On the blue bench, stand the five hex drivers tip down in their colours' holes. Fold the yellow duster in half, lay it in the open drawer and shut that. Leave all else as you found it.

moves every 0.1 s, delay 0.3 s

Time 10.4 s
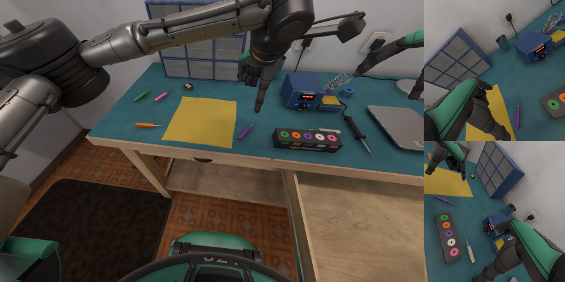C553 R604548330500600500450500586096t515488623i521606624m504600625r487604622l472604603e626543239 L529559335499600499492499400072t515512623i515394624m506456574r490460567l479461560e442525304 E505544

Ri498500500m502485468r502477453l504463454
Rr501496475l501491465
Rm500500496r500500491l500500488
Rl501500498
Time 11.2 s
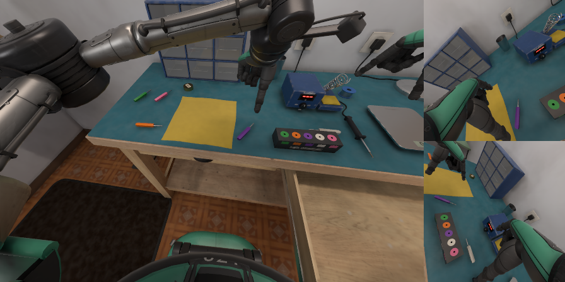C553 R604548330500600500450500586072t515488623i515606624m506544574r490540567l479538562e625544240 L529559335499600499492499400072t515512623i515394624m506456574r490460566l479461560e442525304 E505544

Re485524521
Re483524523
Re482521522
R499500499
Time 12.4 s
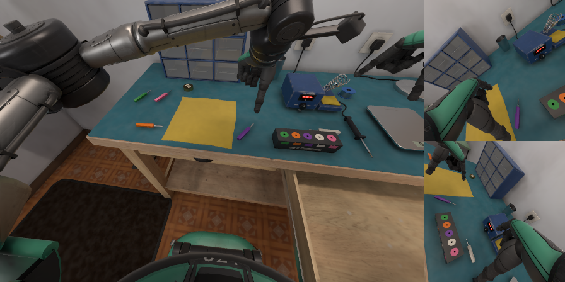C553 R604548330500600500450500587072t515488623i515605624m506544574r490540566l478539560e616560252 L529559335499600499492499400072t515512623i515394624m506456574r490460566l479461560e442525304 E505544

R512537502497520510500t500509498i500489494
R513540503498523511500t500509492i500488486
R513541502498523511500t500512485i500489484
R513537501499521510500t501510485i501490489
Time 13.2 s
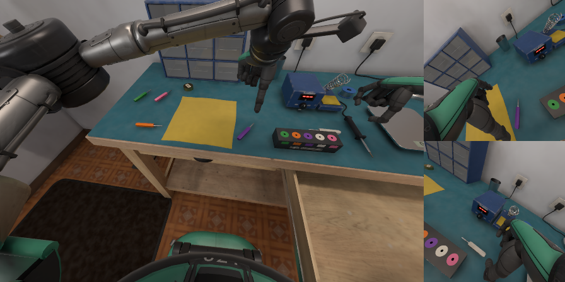C553 R612577332470596501505500600028t516516608i516574608m506544574r490540566l478539560e613575236 L529559335499600499492499400072t515512623i515394624m506456574r490460566l479461560e442525304 E505544

R501509500t500501500i500498500m500500501r500499500
R500503500500501500500m500500501r500500501
Rt500503500i500499500r500501500
Rt501506498i501494498m500500498r500501498l501500499
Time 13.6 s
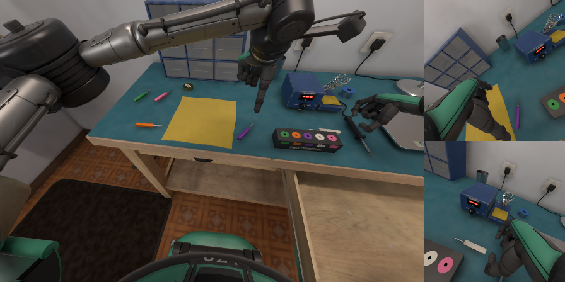C553 R614584332466594505516500599020t517522607i517570607m506543574r490540566l478539560e610579233 L529559335499600499492499400072t515512623i515394624m506456574r490460566l479461560e442525304 E505544

Rt500501500i500500501m500500499r500501500l501500500
Rt500502499i500498499r500500499
Rt500499501i500503501m500500501r500500501
Ri500502500
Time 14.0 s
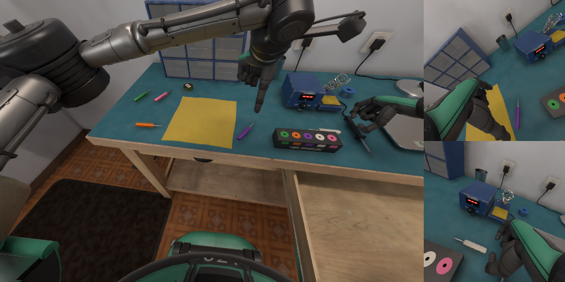C553 R614585332466594506516500599014t517526606i518566607m506543574r490540565l479539559e610579233 L529559335499600499492499400072t515512623i515394624m506456574r490460566l479461560e442525304 E505544

R499501500
R494510501500499500500
R488520501500498500500
R486523501500498500500
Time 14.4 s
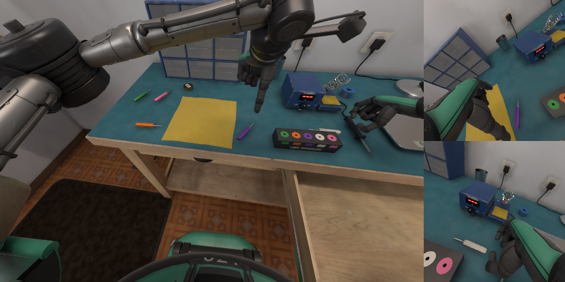C553 R614585332467594506516500599015t517526606i517569607m506543574r490540566l479539560e610579233 L529559335499600499492499400072t515512623i515394624m506456574r490460566l479461560e442525304 E505544

R487522501500498500500
R492518501
R495516500500499500500
R499512500
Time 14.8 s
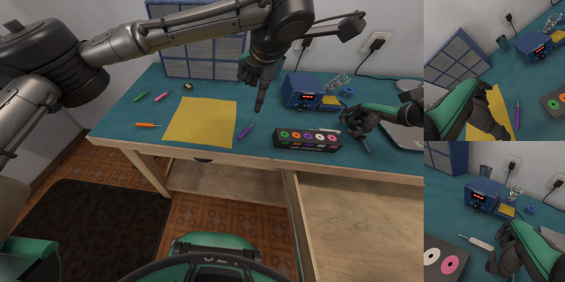C553 R608595333466594504513500599015t517526606i517569607m506543574r490540566l479539560e608583231 L529559335499600499492499400072t515512623i515394624m506456574r490460566l479461560e442525304 E505544

R501510499
R501505499
hold
hold
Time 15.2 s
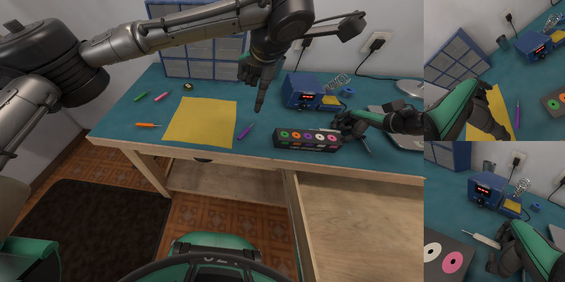C553 R608599333466594504512500599015t518526606i517569607m506543574r490540566l479539560e606584230 L529559335499600499492499400072t515512623i515394624m506456574r490460566l479461560e442525304 E505544

R500500500t499499500
R500499500t500502500i500498500
Rt500504500i500495500
hold
Rt500503500i501495500
Ri501495500
Rt500502500i501495500
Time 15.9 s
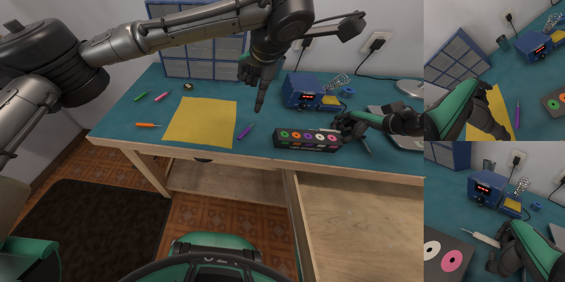C553 R608599333466594504512500599011t518528606i517566607m506543574r490540566l479539560e606584230 L529559335499600499492499400072t515512623i515394624m506456574r490460566l479461560e442525304 E505544

Rt500502500i500495500
Rt500503500i500495500
Rt500500499i500499499
Rt500500499i500499498m500500497r500500498l500500498
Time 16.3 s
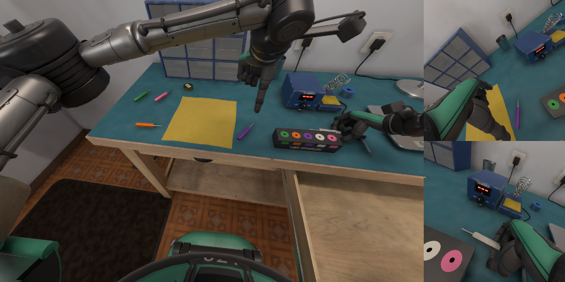C553 R608599333466594504512500599006t518531606i518560608m506543574r490540566l479539560e606584230 L529559335499600499492499400072t515512623i515394624m506456574r490460566l479461560e442524304 E505544

Rr500500497
Rt500503499i500497499m500500497l500500497
R500499500m500500497r500500497
Rl500501498
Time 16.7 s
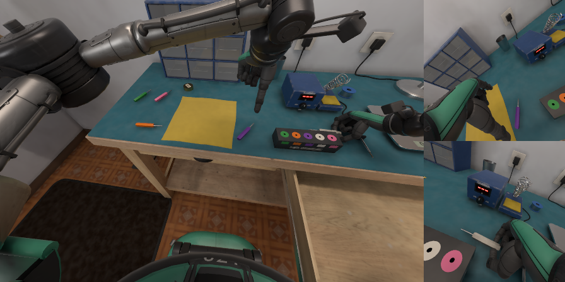C553 R608599333466594504512500599005t517531606i518559607m506544572r490540564l479539558e606584230 L529559335499600499492499400072t515512623i515394624m506456574r490460566l479461560e442525304 E505544

Rm500500498r500501498
R500499500 L498500501
R499496500t500501500 L490500504501502502500
R498492500 L480501507502503504500
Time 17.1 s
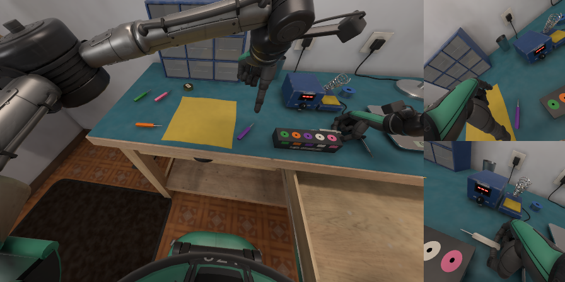C553 R608599333466594504512500599004t517533606i518559608m506544569r490541561l479540556e606584230 L529559335499600499492499400072t515512623i515394624m506456574r490460566l479461560e442525304 E505544

R497487500 L469501512503505506500
R496483500 L461501515504507508500
R496480500 L453502518505508510500e461496492
R495478501500499500500 L448503520505508510500
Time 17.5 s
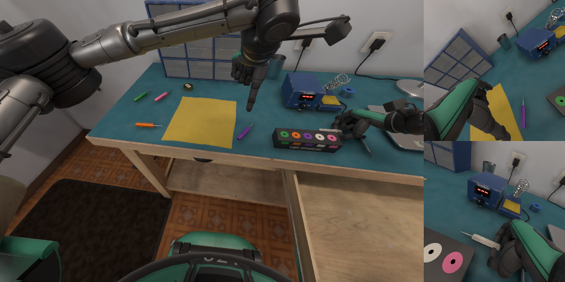C553 R607595333466594504512500599004t517533606i518559608m506544569r490541561l479540555e607584230 L519559339493600503486502401072t515512623i515394624m506456574r490460566l479461560e436525303 E505544

R489476504500496498500 L445502521506508510500
R481477507499492494500 L445503522507508511500
R470481511499486489500 L445503522507508511500e460501481
R460485515500481486500 L445503521507508510500e461501478
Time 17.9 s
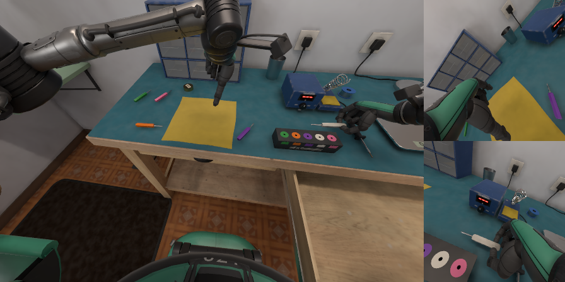C553 R604586334468595503508500600004t517533606i518559608m506544569r490541561l479540555e609581234 L496561348479597513474507404072t515512623i515394624m506456574r490460566l479461560e418525299 E505544

R453487517502478484500 L444502521507508510500e461503475
R450488517503477483500 L445503521508508509500e462505472
R449488516505477483500 L448503519508507508500
R449487516506476483500 L452503517507506508500
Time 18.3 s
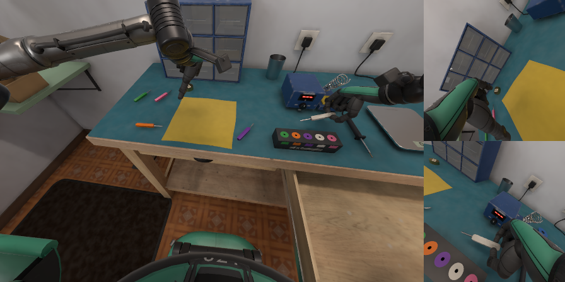C553 R587580340490599498480500598004t517533606i518559608m506544569r490541561l479540555e610575244 L472562357467591526461511409072t515512623i515394624m506456574r490460566l479461560e402526290 E505544

R450488516508476484500 L459503515506506507500
R451489516509477485500 L465502513506505505500
R451489515511477486500 L473501510505503504500
R451489514512476487500 L480500507504502503500
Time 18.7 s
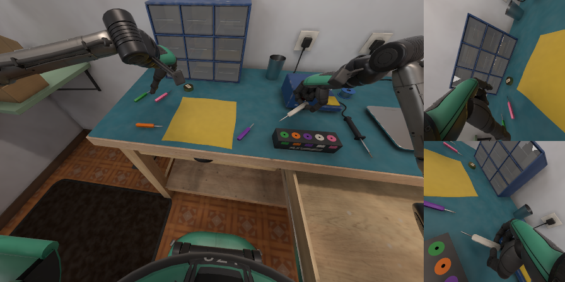C553 R567575347514599508448500585004t517533606i518559608m506544569r490541561l479540555e605572258 L452563365461584538451516414072t515512623i515394624m506456574r490460566l479461560e390529279 E505544

R452489514513476488500 L490500504
R452489514514477489500
R453490514515477490500 L500500500
R454490514515476492500
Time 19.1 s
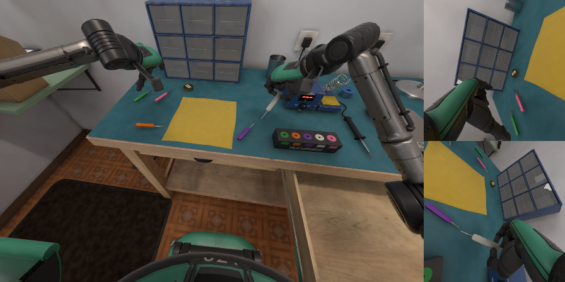C553 R549571353526592529424500565004t517533606i518559608m506544569r490541561l479540555e598570268 L445563368459581543448518416072t515512623i515394624m506456574r490460566l479461560e386530274 E505544

R454490514516476493500
R454490514517476494500
R455490515518476496500
R456490515518476498500
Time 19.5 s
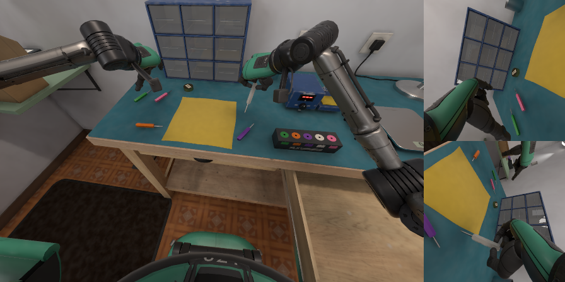C553 R529566360522579557407501536004t517533606i518559608m506544569r490541561l479540555e591569274 L445563368459581543448518416072t515512623i515394624m506456574r490460566l479461560e385530273 E505544

R456491515518476499500
R457491516518477501500
R459491516517478502500
R463492515516479503500e480502508
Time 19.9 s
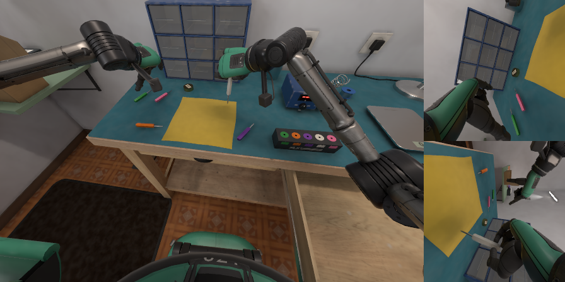C553 R508561367502560580400501501004t517533606i518559608m506544569r490541561l479540555e584568278 L445563368459581543448518416072t515512623i515394624m506456574r490460566l479461560e385530274 E505544

R468494513514482504500
R474495511511485504500
R480495508508488504500
R485496506506491503500
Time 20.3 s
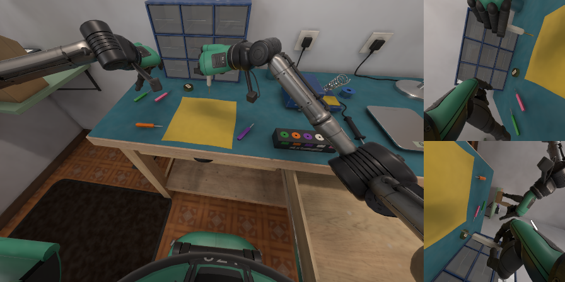C553 R491557374474541588404501472004t517533606i518559608m506544569r490541561l479540555e576568282 L445563368459581543448518416072t515512623i515394624m506456574r490460566l479461560e385530273 E505544

R491498503504495502500
hold
hold
hold
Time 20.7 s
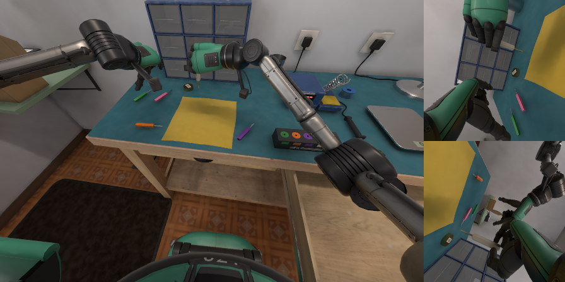C553 R483555376461531587409500459004t517533606i518559608m506544569r490541561l479540555e570568284 L445563368459581543448518416072t515512623i515394624m506456574r490460566l479461560e385530273 E505544

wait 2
B499500497
B498501490
B496503479
B494505468
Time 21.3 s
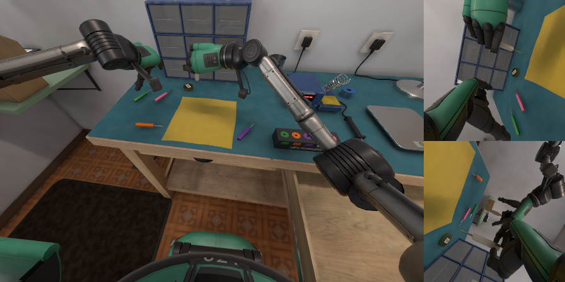C553 R483555376461531587409500459004t517533606i518559608m506544569r490541561l479540555e570568284 L445563368459581543448518416072t515512623i515394624m506456574r490460566l479461560e386530273 E505544

B491507457
B489508447
B487509439
B486510432
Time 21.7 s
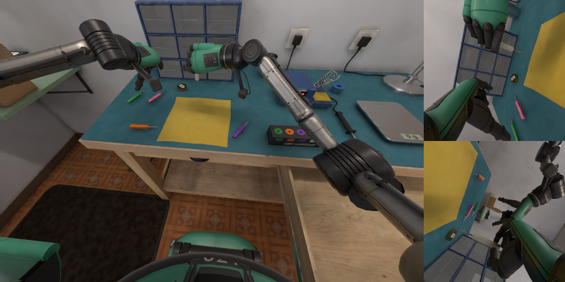C553 R483555376461531587409500459004t517533606i518559608m506544569r490541561l479540555e571568282 L445563368459581542448518416072t515512623i515394624m506456574r490460566l479461560e386530275 E505544

B486512426
B485512422
B484513420
B484513419
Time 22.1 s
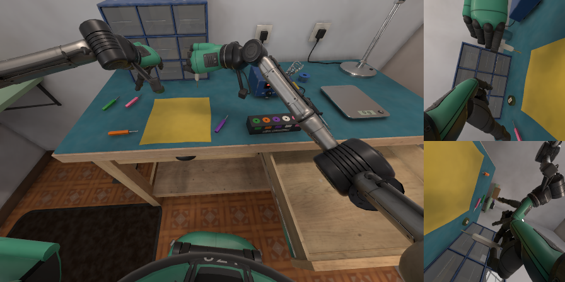C553 R483555376461531587409500459004t517533606i518559608m506544569r490541561l479540555e570568284 L445563368459581543448518416072t515512623i515394624m506456574r490460566l479461560e385530274 E505544

B484512420
B485511423
B486511428
B487511433
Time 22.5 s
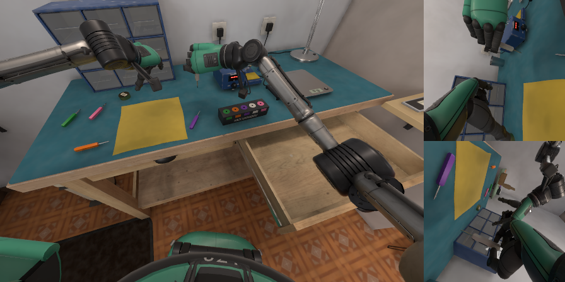C553 R483555376461531587409500459004t517533606i518559608m506544569r490541561l479540555e572568281 L445563368459581543448518416072t515512623i515394624m506456574r490460566l479461560e387530276 E505544

B488509441
B490508450
B492506460
B494504470
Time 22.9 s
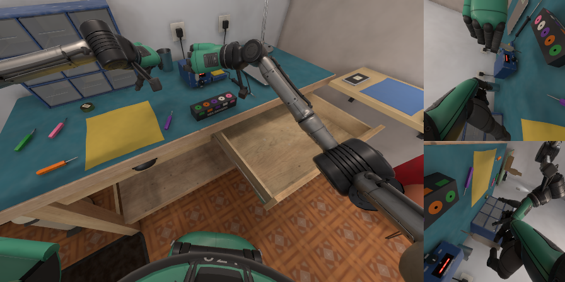C553 R483555376461531587409500459004t517533606i518559608m506544569r490541561l479540555e570568284 L445563368459581542448518416072t515512623i515394624m506456574r490460566l479461560e386530274 E505544

B496502481
hold
hold
hold
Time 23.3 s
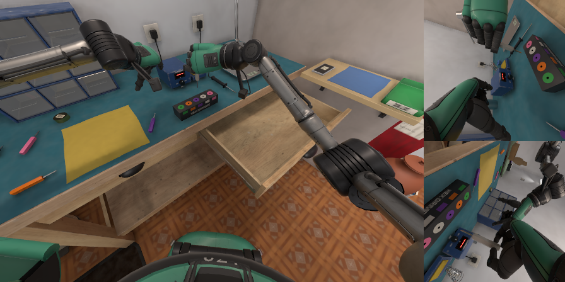C553 R483555376461531587409500459004t517533606i518559608m506544569r490541561l479540555e570568284 L445563368459581543448518416072t515512623i515394624m506456574r490460566l479461560e385530274 E505544

hold
hold
R501500500
R503504502500501500500
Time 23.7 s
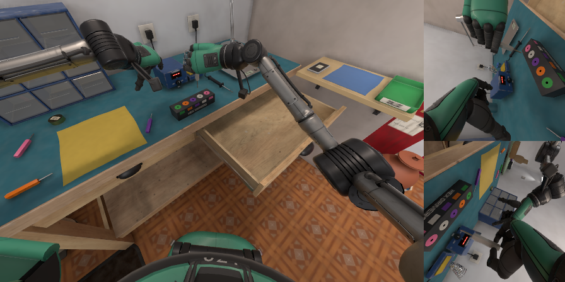C553 R483555376461531587409500459004t517533606i518559608m506544569r490541561l479540555e570568284 L445563368459581543448518416072t515512623i515394624m506456574r490460566l479461560e385530273 E505544

R506509504
R505511504
R502510502
R500506500
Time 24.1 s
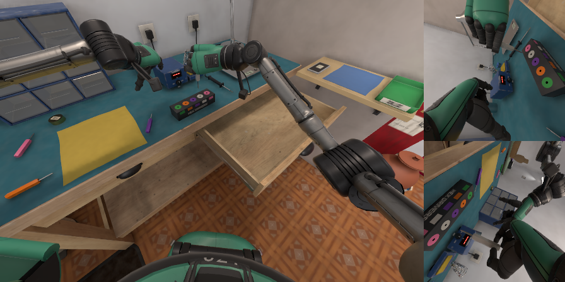C553 R485558378462531587409500460004t517533606i518559608m506544569r490541561l479540555e571569283 L445563368459581543448518416072t515512623i515394624m506456574r490460566l479461560e385530273 E505544

R500503499500500499500
R500500499
hold
hold
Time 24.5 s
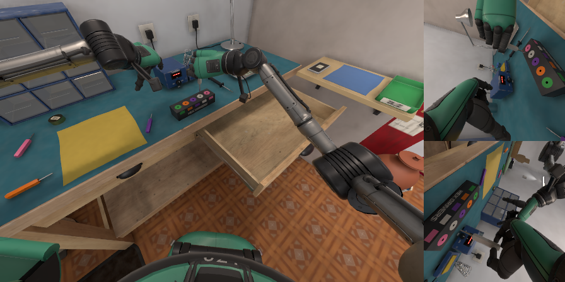C553 R485560378462531587409500460004t517533606i518559608m506544569r490541561l479540555e571570283 L445563368459581543448518416072t515512623i515394624m506456574r490460566l479461560e385530273 E505544

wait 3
R498504500498500498500
R496508500496500497500
R497509500496500497500
R499508500
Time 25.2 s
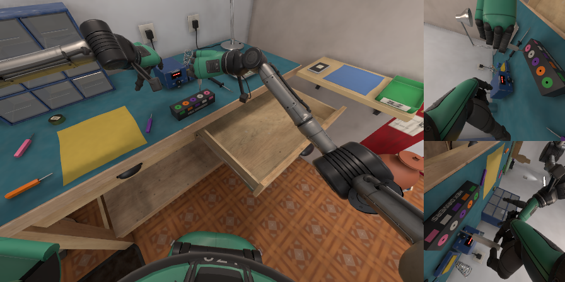C553 R485561378462532587409501460004t517533606i518559608m506544569r490541561l479540555e570569283 L445563368459581543448518416072t515512623i515394624m506456574r490460566l479461560e385530273 E505544

R500506500500500500500
R500505499
R500504499
R500504500
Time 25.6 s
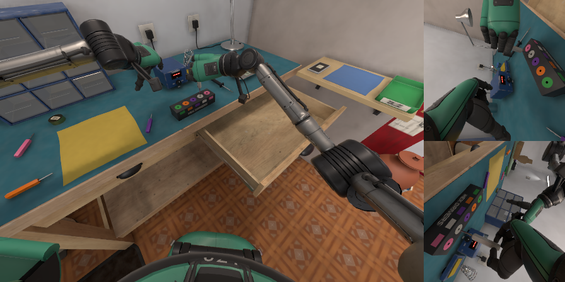C553 R484564378463536586409502460004t517533606i518559608m506544569r490541561l479540555e570569283 L445563368459581543448518416072t515512623i515394624m506456574r490460566l479461560e385530273 E505544

R500503500
hold
hold
hold
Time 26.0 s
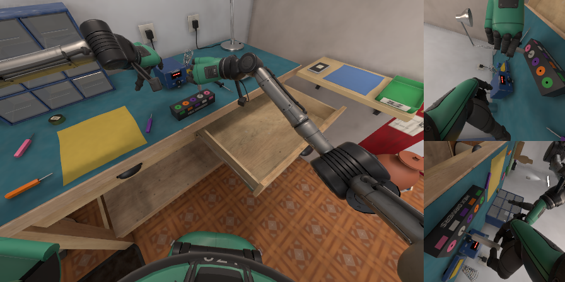C553 R484566378463536586409502460004t517533606i518559608m506544569r490541561l479540555e570570283 L445563368459581543448518416072t515512623i515394624m506456574r490460566l479461560e385530273 E505544

hold
hold
hold
R501499500
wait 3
R500503500
R500507500
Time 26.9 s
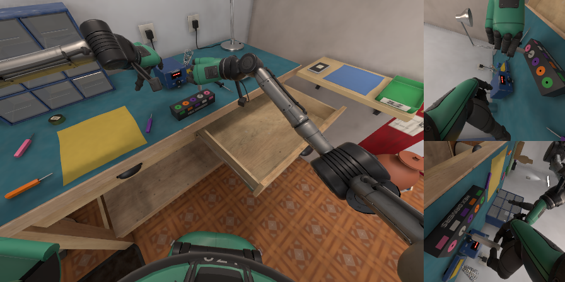C553 R484566378463536586409502460004t517533606i518559608m506544569r490541561l479540555e570570283 L445563368459581543448518416072t515512623i515394624m506456574r490460566l479461560e385530273 E505544

R500509499
R500509499500500499500
R500509500
R500509500
R499506499
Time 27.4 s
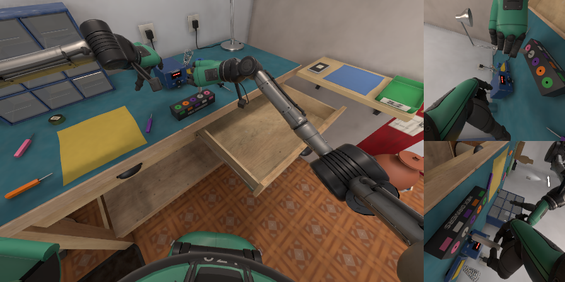C553 R484569378463536586409502460004t517533606i518559608m506544569r490541561l479540555e569571282 L445563368459581543448518416072t515512623i515394624m506456574r490460566l479461560e385530273 E505544

Rt500501499i500498500
R500499500i500499500
Rt500499500i500501500
Rt500498500i500501499
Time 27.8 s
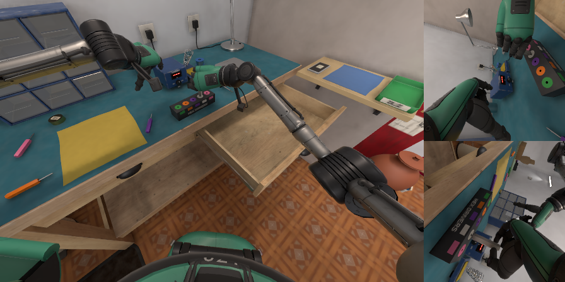C553 R484572378463536586409502460004t517533606i518559608m506544569r490541561l479540555e569572281 L445563368459581543448518416072t515512623i515394624m506456574r490460566l479461560e385530273 E505544

Rt500497501i500502499
Rt500497501i500503500
Rt500496500i499506500m500500501r500500501l500500501
Rm500500503r500500502l500499502
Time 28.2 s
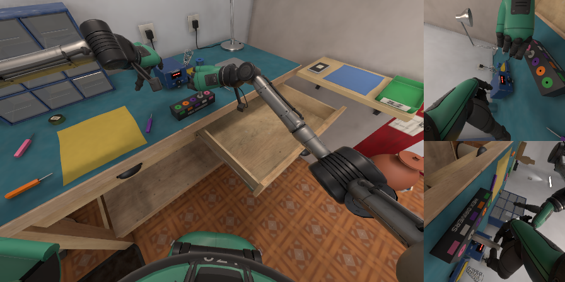C553 R484572378463536586409502460006t517531606i518560608m506544569r490541561l479540555e569572281 L445563368459581543448518416072t515512623i515394624m506456574r490460566l479461560e385530273 E505544

Rm500500504l500499503
Rm500500504r500500502
Rr500500502
Rl501500501
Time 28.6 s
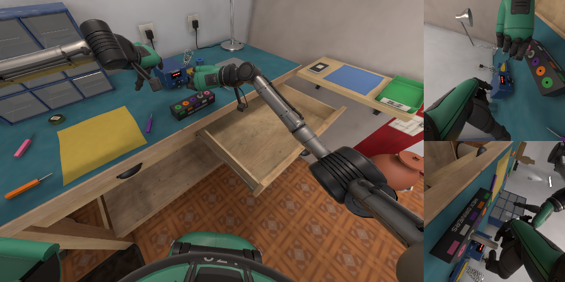C553 R484572378463536586409502460013t517527607i517566608m506543571r490541562l478540557e569572281 L445563368459581543448518416072t515512623i515394624m506456574r490460566l479461560e385530273 E505544

Rm500500501r500500502
Rr500499501
Rr500499501
hold
Le501509501
Le501518501
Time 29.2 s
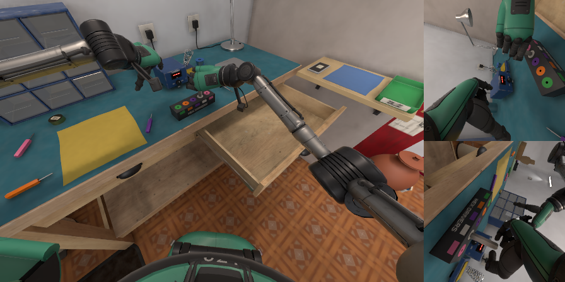C553 R484572378463536586409502460013t518527607i517566608m506543574r490540566l479539559e569572281 L445563368459581543448518416072t515512623i515394624m506456574r490460566l479461560e385530273 E505544

Le501521501
Le503523502
L500499500e504523502
Le504522501
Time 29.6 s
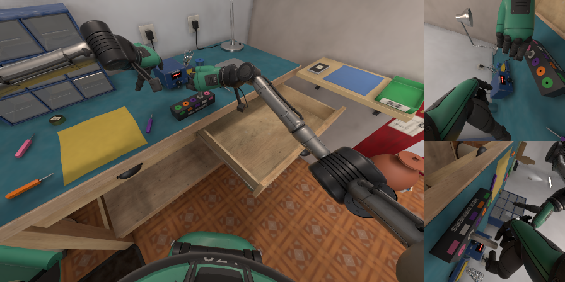C553 R484572378463536586409502460013t517527607i517566608m506543574r490540566l479539559e569572281 L445563368459581542448518416072t515512623i515394624m506456574r490460566l479461560e386536274 E505544

L500499500e506525501
Le507527501
L499500500e510528502
Le512530502
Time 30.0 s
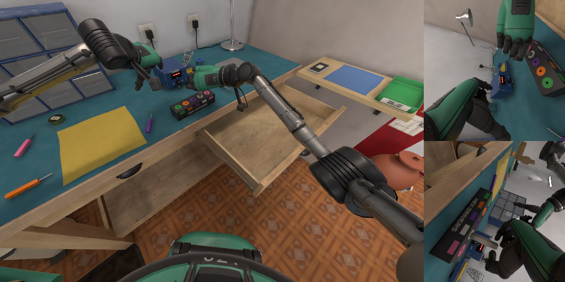C553 R484572378463536586409503460013t517527607i517566608m506543574r490540566l479539559e569572281 L445563368460581543448518417072t515512623i515394624m506456574r490460566l479461560e388546275 E505544

Le515531502
L500499500e518532502
Le522533501
L499499500e524532501
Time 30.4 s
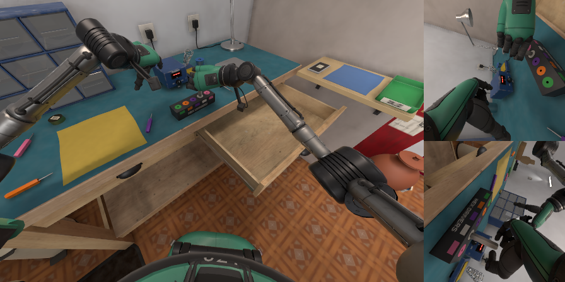C553 R484572378463536586409502460013t517527607i517566608m506543574r490540566l479539559e569572281 L445563368460581542448518417072t515512623i515394624m506456574r490460566l479461560e393558275 E505544

L499500499e517522500
hold
hold
hold
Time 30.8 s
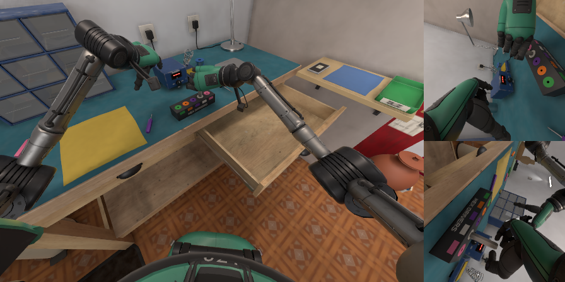C553 R484572378463536586409502460013t517527607i517566608m506543574r490540566l479539559e569572281 L445563368460581542447518417072t515512623i515394624m506456574r490460566l479461560e401570275 E505544

R500498499i500501500 L499500499500498500500
R500489500t500498500i500502500 L493501496499495499500t500494502i500505502
R500480500499501500500 L486502492498491497500t500489502i500511502
R503478498496505500500 L477504488497486495500t500489501i500511501
R506482495493511501500 L470505484495481493500t500489499i500512497
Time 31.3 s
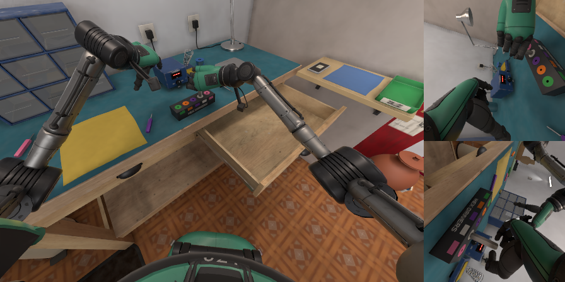C553 R484571378463536586409502460013t518527607i517567608m506543574r490540566l479539559e569572282 L444563367459581542449517416072t515512623i515395624m506456574r490460566l479461560e401571275 E505544

R510489492489517501500 L464506480495478491500t500492495i500510491
R514497490485522502500 L460507478496475490500t500491490i500512484
R516502490484525504500 L457508477496474490500t501488484i501511486
R516505490483525506500 L457508477497473489500t501490486i501510491
